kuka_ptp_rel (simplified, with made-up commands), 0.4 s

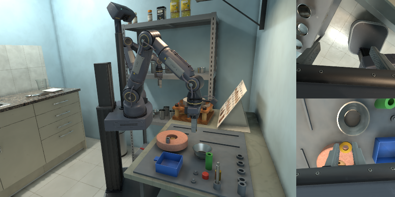R joints 10 21 -30 100 -7 49 -13, 377 -461 139, 1 0 -100, -37 -93 0, 27. L joints 8 -14 -11 129 -25 60 -2, 252 334 211, 1 0 -100, 7 -100 0, 110. Torso joints 548. Base. Camera 180 -1244 503, -2 97 -25, 100 1 -5

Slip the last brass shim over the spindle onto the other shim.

R: PTP_REL {A1 -13.37, A2 -2.48, A3 1.82, A4 4.92, A5 -5.73, A6 2.09, A7 13.84}
R: GRIP(0.4)
